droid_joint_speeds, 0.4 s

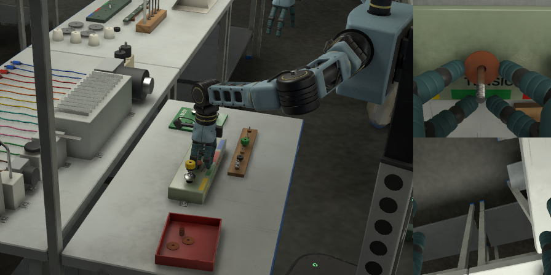R joints 112 55 -94 111 -73 98 147, 426 -204 285, 0 0 -100, 0 100 0, 112, tips 19 -66 131, 19 66 131, -19 66 131, -19 -66 131. L joints 40 91 -60 110 -96 71 -54, 376 436 61, 0 0 -100, 26 -96 0, 27, tips 18 21 131, 19 -22 131, -19 -11 128, -19 12 128. Torso joints 751. Base. Camera -331 1830 981, 40 -79 -47, -88 -48 6

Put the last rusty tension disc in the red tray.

[0.00, 0.00, 0.00, 0.00, 0.00, 0.00, 0.00, 0.00, 0.000, 0.000, 0.000, 0.000, 0.000, 0.000, 0.000, 0.000, 0.000, 0.000, 0.000, 0.000, 0.12, 0.12, 0.15, 0.09, 0.16, 0.23, -0.02, 0.89, 0.000, 0.000, 0.000, 0.000, 0.000, 0.000, 0.000, 0.000, 0.000, 0.000, 0.000, 0.000, 0.000, 0.000, 0.000, 0.000]
